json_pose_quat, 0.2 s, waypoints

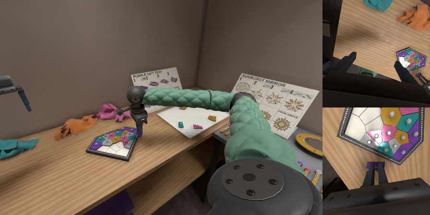R 603 -427 74, 0 0 -100, 96 -29 -1, 11. L 788 -9 294, 0 0 -100, 0 -100 0, 110. Base. Camera 123 -71 549, 59 -64 -49, -74 -68 0
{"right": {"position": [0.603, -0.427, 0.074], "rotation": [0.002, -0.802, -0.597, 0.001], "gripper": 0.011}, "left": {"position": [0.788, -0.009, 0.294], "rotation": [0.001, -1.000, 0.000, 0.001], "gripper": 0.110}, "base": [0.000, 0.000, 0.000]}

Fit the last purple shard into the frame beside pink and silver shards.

{"right": {"position": [0.630, -0.376, 0.070], "rotation": [0.003, -0.738, -0.674, 0.002], "gripper": 0.000}, "left": {"position": [0.789, -0.009, 0.294]}}
